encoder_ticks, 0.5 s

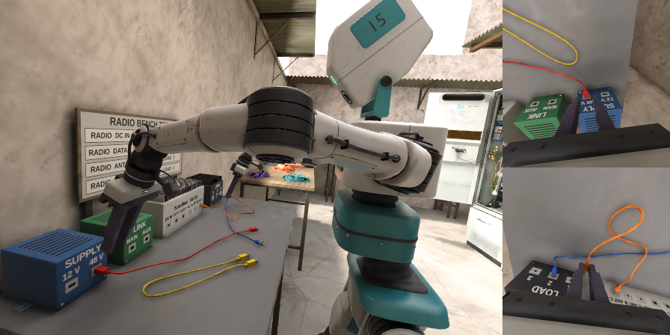R joints 66 55 -61 82 70 -77 13, 603 -376 75, 35 4 -93, -17 99 -2, 14. L joints 105 46 -113 78 91 -61 32, 641 320 122, 38 -1 -92, 1 100 -1, 31. Torso joints 381. Base. Camera 230 774 397, 22 -96 -14, -97 -24 8
2799,2675,1354,2984,2841,1176,2199,14,3240,2567,764,2932,3088,1356,2416,31,381,0,0,2048

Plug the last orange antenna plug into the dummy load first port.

2798,2600,1356,2829,2785,1237,2238,0,3240,2567,764,2932,3088,1355,2416,31,381,0,0,2048
